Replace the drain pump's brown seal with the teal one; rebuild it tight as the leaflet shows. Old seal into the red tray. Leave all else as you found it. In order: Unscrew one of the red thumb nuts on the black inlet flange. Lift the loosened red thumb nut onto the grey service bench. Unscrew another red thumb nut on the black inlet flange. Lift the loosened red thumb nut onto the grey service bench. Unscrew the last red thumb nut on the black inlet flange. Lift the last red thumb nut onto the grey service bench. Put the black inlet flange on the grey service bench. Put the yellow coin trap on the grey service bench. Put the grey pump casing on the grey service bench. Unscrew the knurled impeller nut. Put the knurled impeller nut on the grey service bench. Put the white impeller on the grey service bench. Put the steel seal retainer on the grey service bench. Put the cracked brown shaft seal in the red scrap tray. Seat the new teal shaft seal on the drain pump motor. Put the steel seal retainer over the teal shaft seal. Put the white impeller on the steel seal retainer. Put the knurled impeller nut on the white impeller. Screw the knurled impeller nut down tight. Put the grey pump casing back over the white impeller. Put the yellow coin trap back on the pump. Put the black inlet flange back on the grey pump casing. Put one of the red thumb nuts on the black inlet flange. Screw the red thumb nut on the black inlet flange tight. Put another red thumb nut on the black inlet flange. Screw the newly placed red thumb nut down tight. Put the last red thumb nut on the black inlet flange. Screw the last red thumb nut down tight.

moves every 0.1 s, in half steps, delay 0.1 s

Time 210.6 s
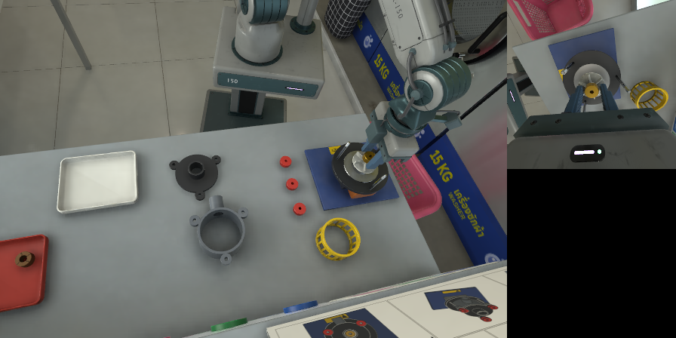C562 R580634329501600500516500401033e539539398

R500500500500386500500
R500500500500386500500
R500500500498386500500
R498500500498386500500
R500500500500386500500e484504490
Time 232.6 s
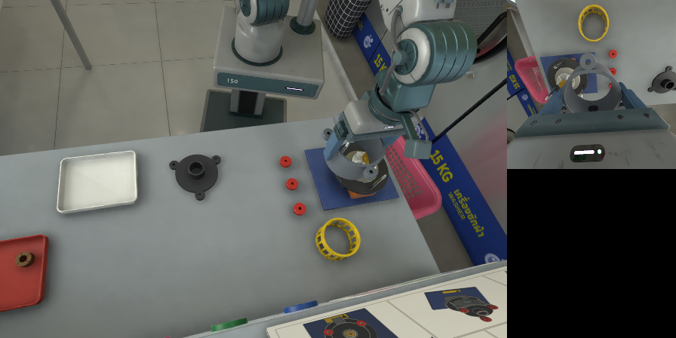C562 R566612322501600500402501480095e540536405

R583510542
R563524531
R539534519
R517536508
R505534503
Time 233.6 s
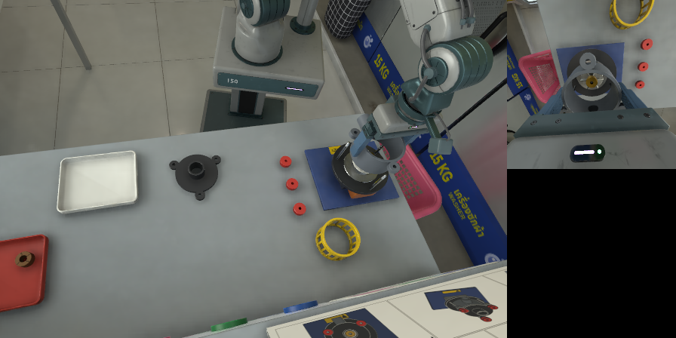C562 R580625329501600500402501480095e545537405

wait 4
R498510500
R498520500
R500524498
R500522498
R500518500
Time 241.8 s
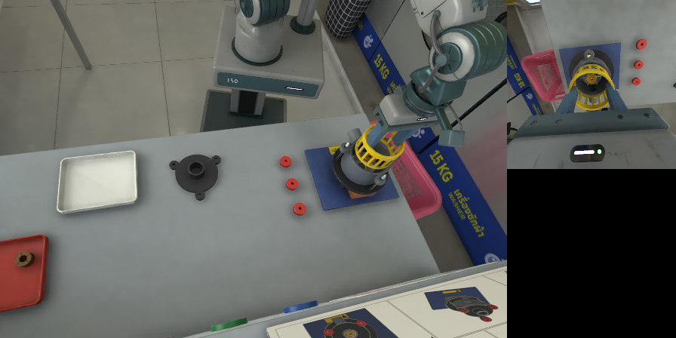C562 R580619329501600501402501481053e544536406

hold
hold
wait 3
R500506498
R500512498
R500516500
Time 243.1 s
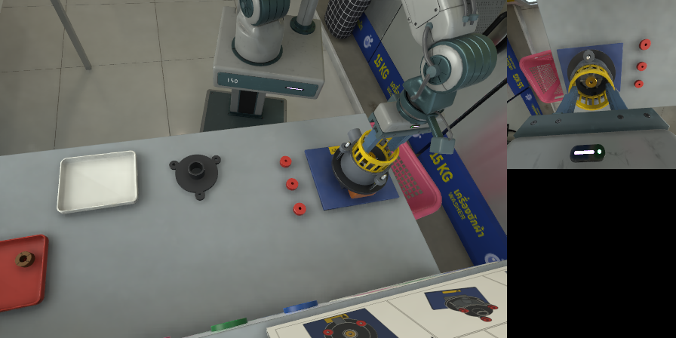C562 R580623329501600501402501481053e545537405

hold
R500520500
R500538500
R500546500
R500540500
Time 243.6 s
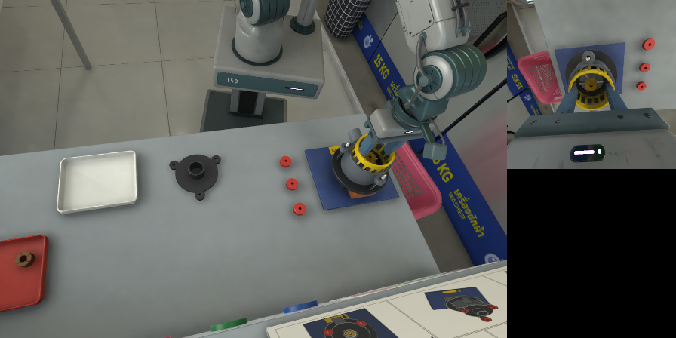C562 R580630328501600501402501481053e546538403

R500530500
R500522500
hold
hold
hold
R500504500500500500490
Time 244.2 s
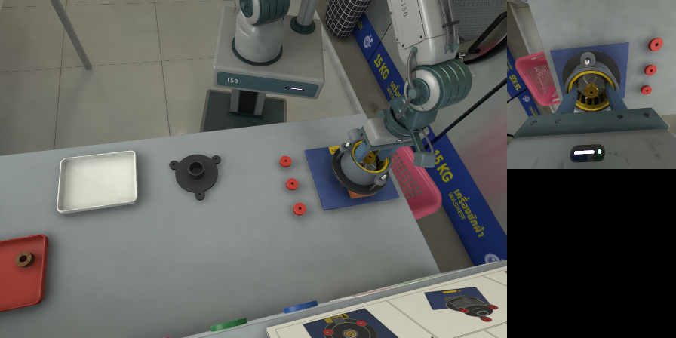C562 R580634329501600501402501481053e547539401

R500504500500500500490
R500504500500500500494
hold
hold
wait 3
R500480500
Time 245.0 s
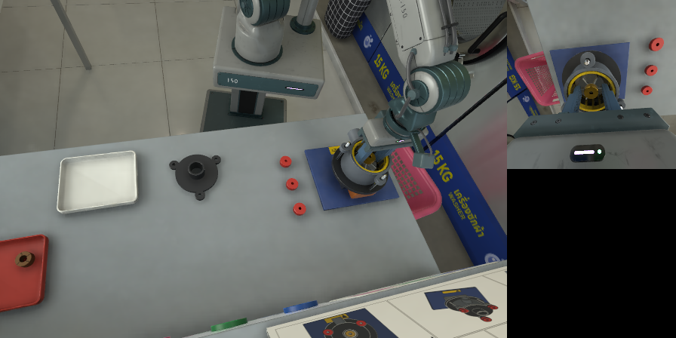C562 R580635329501600501402501481038e547539401

R500462500
R500448500
R496444499e496492519
R478446499
R457456500
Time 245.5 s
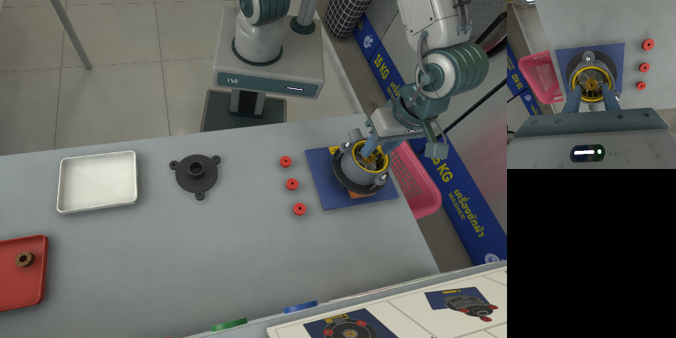C562 R580625328501600501402501481038e545537404

R424476499
R402494498500500500514
R390506495
R390514495
R392522498
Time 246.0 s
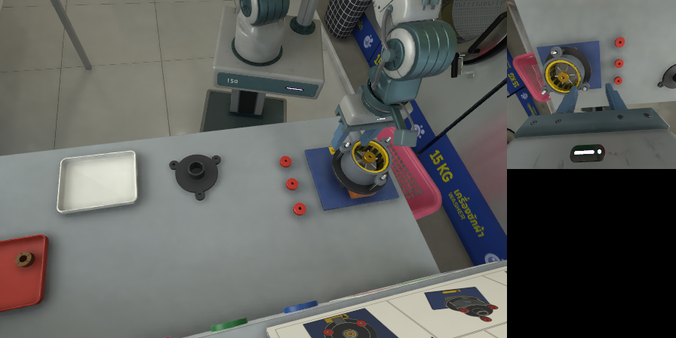C562 R557620328501600501402502481052e536533409

R394526498
R394528498
R394528498
R394530498
R396534497
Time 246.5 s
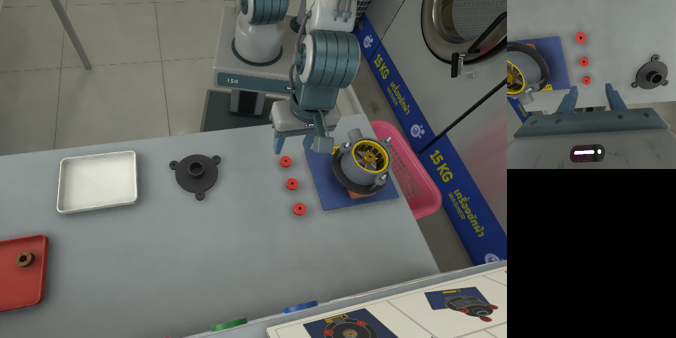C562 R531626327501600501402502481052e530533408

R396536497
R396538497
R398538497500498500500
R400540498
R406542497
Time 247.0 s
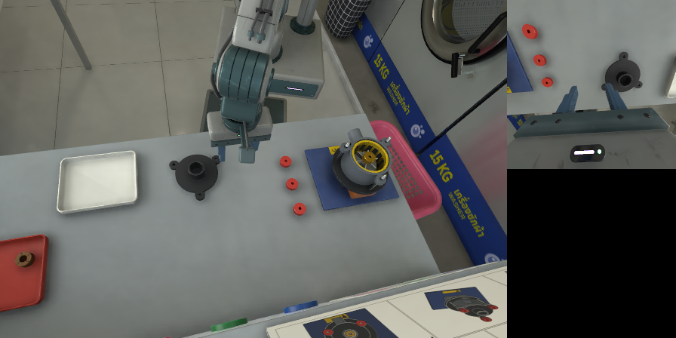C562 R501637327502600501402502480052e521537400

R416542499
R439536498
R461526499
R484514500
hold
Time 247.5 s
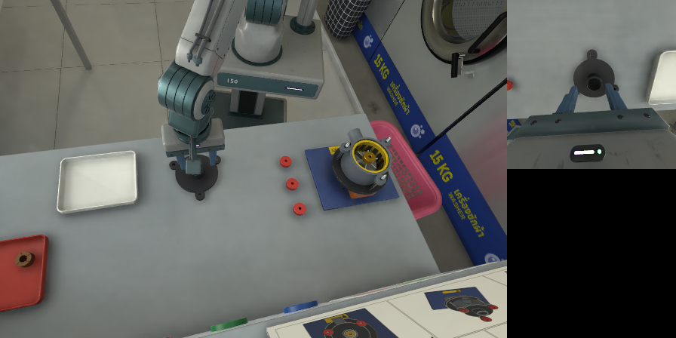C562 R485646326502600501402502480052e515540394

R500500500e509500496
Re509500496
hold
hold
R500520500
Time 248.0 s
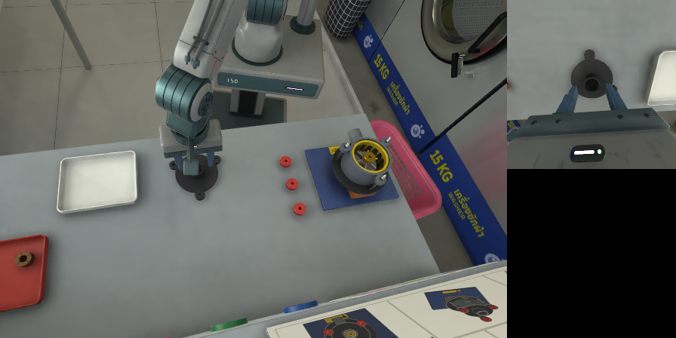C562 R484646326501600501402501480052e516540393

R498538498
R498544498
R500534500
R500520502
hold
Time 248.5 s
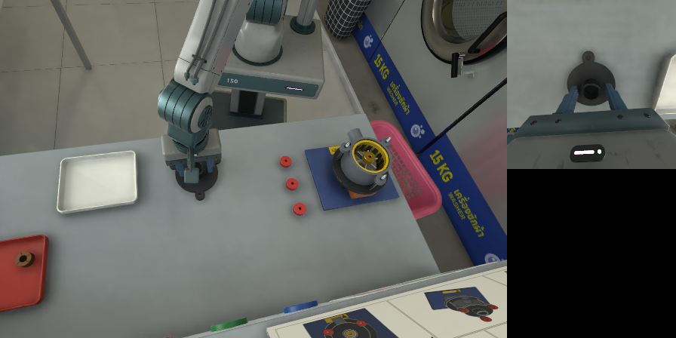C562 R484655326501600501402501480052e515543389

hold
R502500500500502500460
R500500500500502500460
R500500500500500500460
hold
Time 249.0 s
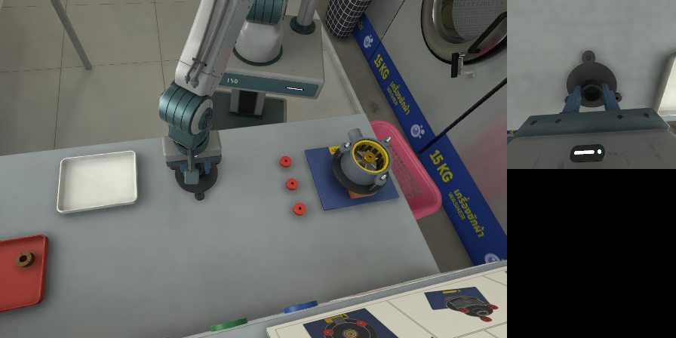C562 R484655326501600501402501481037e515543389

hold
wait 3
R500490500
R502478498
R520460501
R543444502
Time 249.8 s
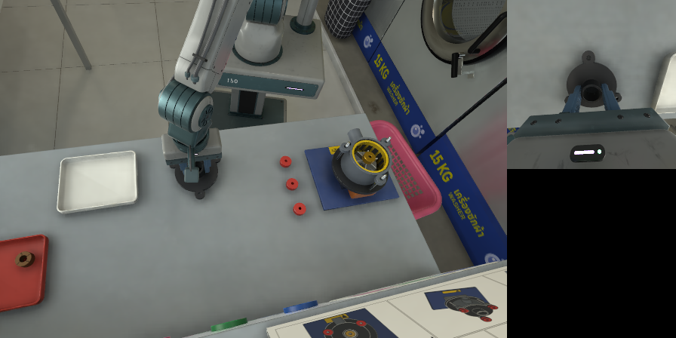C562 R485651326501600501402502480037e516542391

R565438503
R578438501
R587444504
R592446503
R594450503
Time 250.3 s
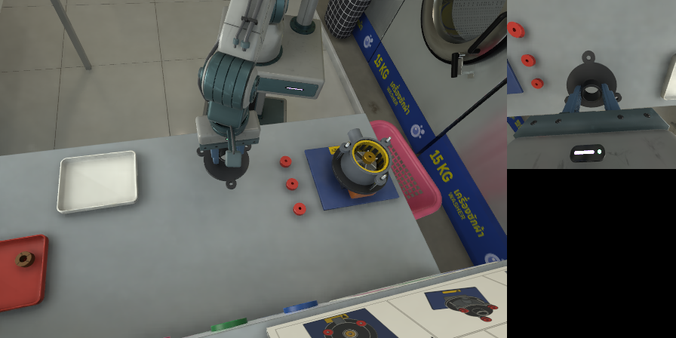C562 R506635327501600501402501480037e524535402

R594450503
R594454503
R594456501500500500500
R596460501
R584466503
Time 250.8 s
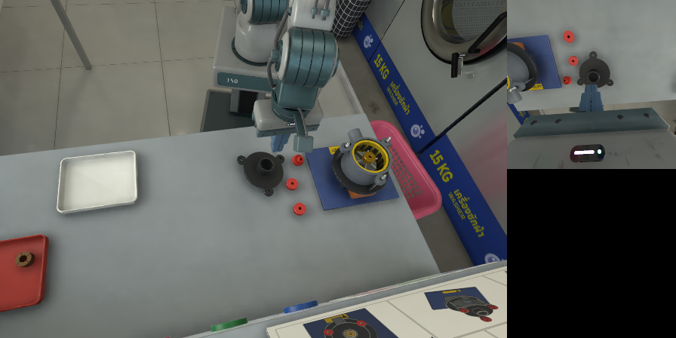C562 R531623327501600501402501480000e530532409

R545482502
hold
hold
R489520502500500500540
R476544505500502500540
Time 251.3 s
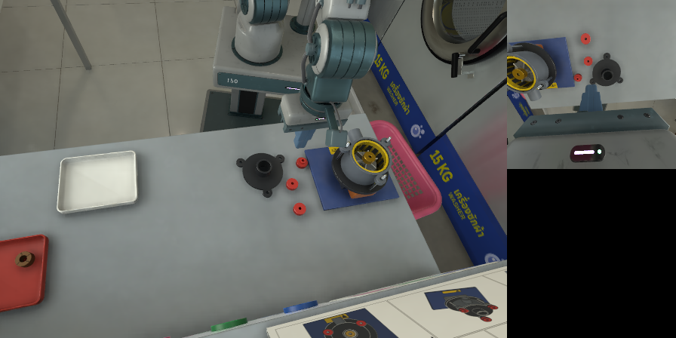C562 R537621327501600501402501480000e531532410

R462568506500504500540
R455578506500504500518
R457580507
R462572506500502500500
R470554505
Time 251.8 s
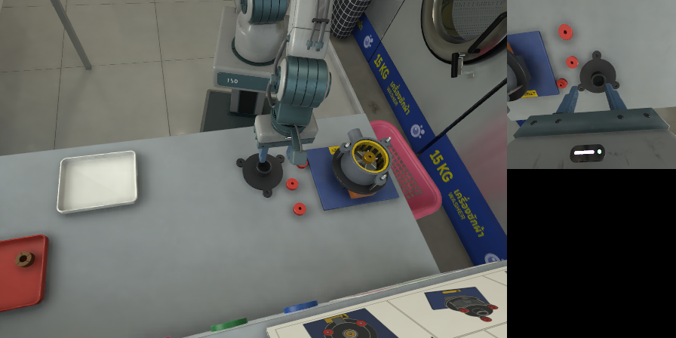C562 R526642329501600501401501483052e530535403

R479536503
R489518502
hold
hold
hold
R500500500
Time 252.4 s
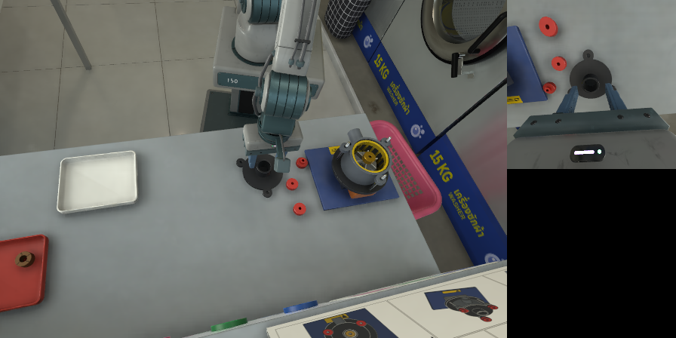C562 R523647330501600501401501483052e529536400

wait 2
R502520500500502500500
R502538500
R502542500
R500534500
R500520500
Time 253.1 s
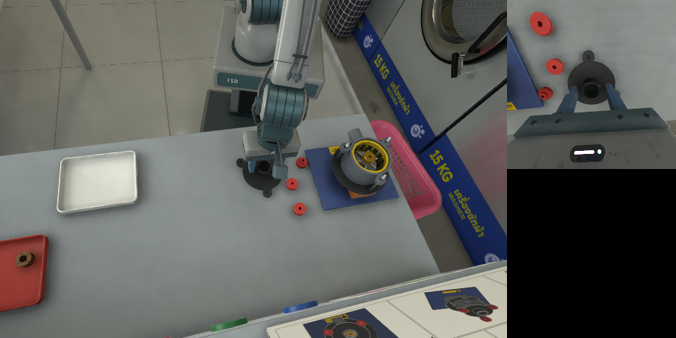C562 R524654330501600501401501484052e530539396

hold
hold
R500500500500500500460
R500500500500500500460
R500500500500500500463
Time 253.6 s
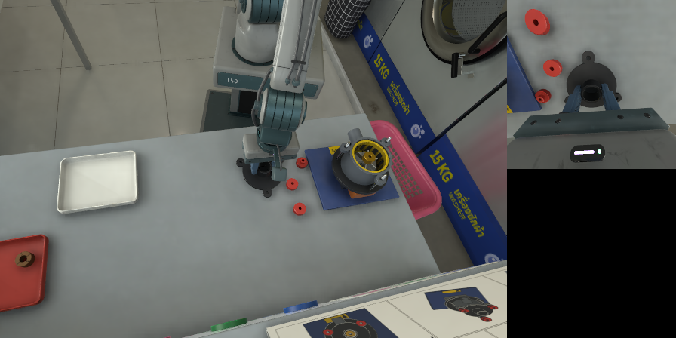C562 R524655330501600501401501484037e530539396

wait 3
R498490500
R500476500
R502450500
R508428502
R518410500500498500500
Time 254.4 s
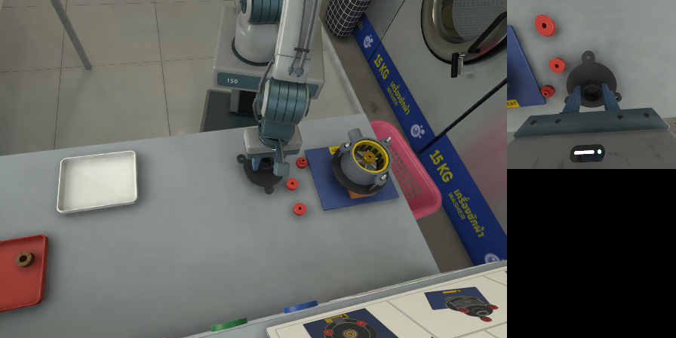C562 R524648330501600501401501484037e529537399

R531402499
R546406498
R562414500
R576428499500498500500
R589442498
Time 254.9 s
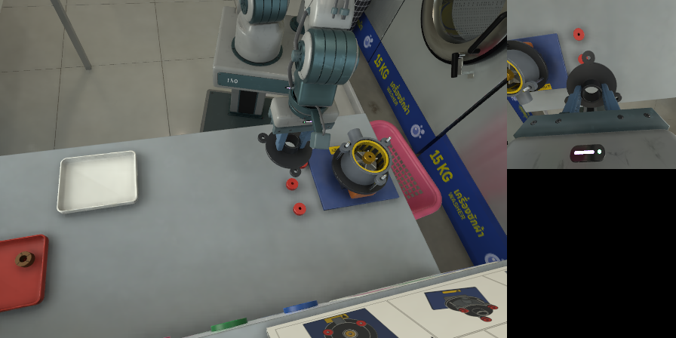C562 R536624330501600501401501483037e530532410

R597458498500498498500
R603472497
R605486497500498500500
R605496497
R599506498
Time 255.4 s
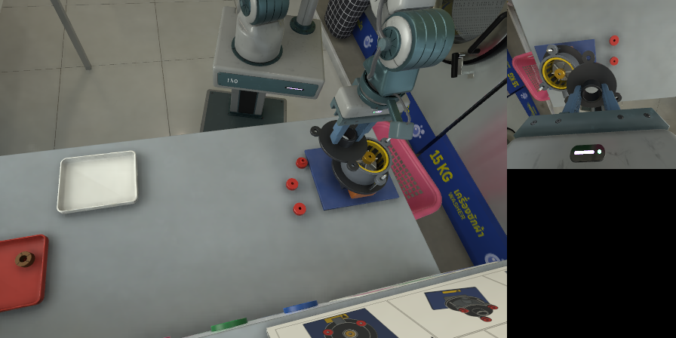C562 R565616329501600501402501481037e538534409

R587516497
R564522498500498498500
R539522501
R516514500
hold
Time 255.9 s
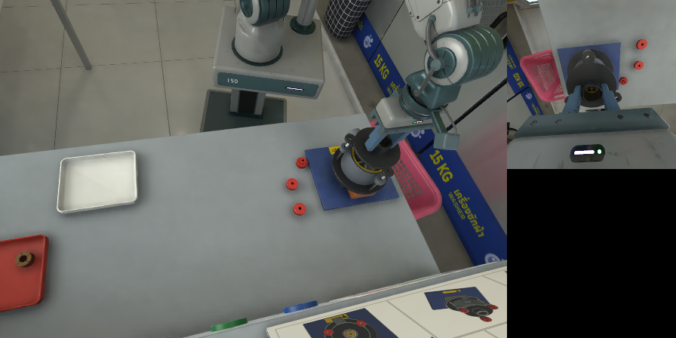C562 R580621329501600501402501480037e544537405

hold
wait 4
R500504502
R500512502
R502516500e510502502
R500518500
